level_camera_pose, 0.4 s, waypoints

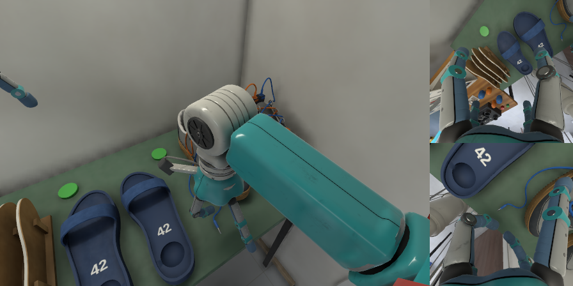R 5 368 197, -1 100 0, 82 1 58, 15, tips 0 -15 112, 95 0 110, 0 14 111, -94 0 110. L -308 150 193, 0 100 0, 81 0 59, 126, tips 0 73 123, 73 0 123, 0 -73 123, -73 0 123. Base. Head -36 44. Camera 463, 0 70 71, 100 0 0
R501592299499600500582501558015t500500500i500500500m500500500r500500500 L423538298500600500581500559126t500500500i500500500m500500500r500500500 B500500500 E500500

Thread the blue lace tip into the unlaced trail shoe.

R501608301499600500584500554016i501500499r497500497
